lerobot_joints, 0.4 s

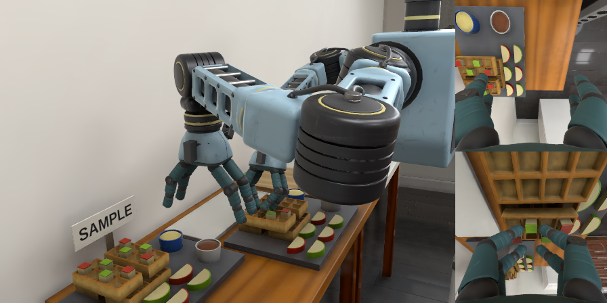R joints 87 12 -105 104 -97 53 89, 346 115 940, -3 37 -93, -100 -8 0, 22, tips 19 -19 131, 19 20 131, -19 16 130, -19 -15 130. L joints 109 110 -101 138 -89 100 -146, 288 384 1049, 0 0 -100, -100 -9 0, 112, tips 19 73 127, 19 -72 127, -19 -72 127, -19 73 128. Torso joints 757. Base. Camera -127 889 1331, 57 -78 -28, -81 -58 -4
{"right_j1.pos": 87.1, "right_j2.pos": 11.5, "right_j3.pos": -105.2, "right_j4.pos": 104.4, "right_j5.pos": -96.8, "right_j6.pos": 53.4, "right_j7.pos": 89.5, "right_grip.pos": 20, "right_thumb_x.pos": 18.6, "right_thumb_y.pos": -19.1, "right_thumb_z.pos": 130.6, "right_index_x.pos": 18.6, "right_index_y.pos": 19.6, "right_index_z.pos": 131.1, "right_middle_x.pos": -18.6, "right_middle_y.pos": 15.8, "right_middle_z.pos": 129.7, "right_ring_x.pos": -18.6, "right_ring_y.pos": -15.0, "right_ring_z.pos": 129.7, "left_j1.pos": 109.1, "left_j2.pos": 109.6, "left_j3.pos": -100.6, "left_j4.pos": 137.9, "left_j5.pos": -88.6, "left_j6.pos": 99.6, "left_j7.pos": -145.6, "left_grip.pos": 100, "left_thumb_x.pos": 18.6, "left_thumb_y.pos": 72.6, "left_thumb_z.pos": 127.1, "left_index_x.pos": 18.6, "left_index_y.pos": -72.4, "left_index_z.pos": 127.5, "left_middle_x.pos": -18.6, "left_middle_y.pos": -72.3, "left_middle_z.pos": 127.3, "left_ring_x.pos": -18.6, "left_ring_y.pos": 72.5, "left_ring_z.pos": 127.6, "t1.pos": 757.2, "forward.pos": 0.0, "left.pos": 0.0, "turn_left.pos": 0.0}

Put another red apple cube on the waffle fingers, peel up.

{"right_j1.pos": 88.8, "right_j2.pos": 13.6, "right_j3.pos": -103.8, "right_j4.pos": 106.4, "right_j5.pos": -95.0, "right_j6.pos": 54.8, "right_j7.pos": 89.2, "right_grip.pos": 21, "right_thumb_x.pos": 18.6, "right_thumb_y.pos": -20.3, "right_thumb_z.pos": 130.6, "right_index_x.pos": 18.6, "right_index_y.pos": 20.0, "right_index_z.pos": 131.1, "right_middle_x.pos": -18.6, "right_middle_y.pos": 19.3, "right_middle_z.pos": 131.2, "right_ring_x.pos": -18.6, "right_ring_y.pos": -19.4, "right_ring_z.pos": 131.1, "left_j1.pos": 109.1, "left_j2.pos": 109.6, "left_j3.pos": -100.6, "left_j4.pos": 137.9, "left_j5.pos": -88.6, "left_j6.pos": 99.6, "left_j7.pos": -145.5, "left_grip.pos": 100, "left_thumb_x.pos": 18.6, "left_thumb_y.pos": 72.0, "left_thumb_z.pos": 127.8, "left_index_x.pos": 18.6, "left_index_y.pos": -71.8, "left_index_z.pos": 128.0, "left_middle_x.pos": -18.6, "left_middle_y.pos": -71.8, "left_middle_z.pos": 127.8, "left_ring_x.pos": -18.6, "left_ring_y.pos": 73.3, "left_ring_z.pos": 127.0, "t1.pos": 757.3, "forward.pos": -0.2, "left.pos": -0.2, "turn_left.pos": 0.0}
